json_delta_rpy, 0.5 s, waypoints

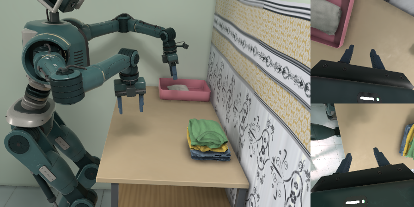R 347 -232 164, 8 14 -99, 99 12 10, 66. L 560 213 171, 22 3 -97, 9 -100 -1, 50. Base. Camera 341 -1385 646, 8 93 -37, 100 -6 6

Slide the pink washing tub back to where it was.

{"right": {"position": {"x": 0.3, "y": 0.4, "z": 0.1}, "rotation": {"roll": -0.2, "pitch": 0.0, "yaw": -0.5}}, "left": {"position": {"x": -31.6, "y": -28.6, "z": 2.5}, "rotation": {"roll": 0.1, "pitch": 0.3, "yaw": 3.0}, "grip": 0.51}, "base": {"forward": 0.0, "left": -0.1, "turn_left": 0.0}}
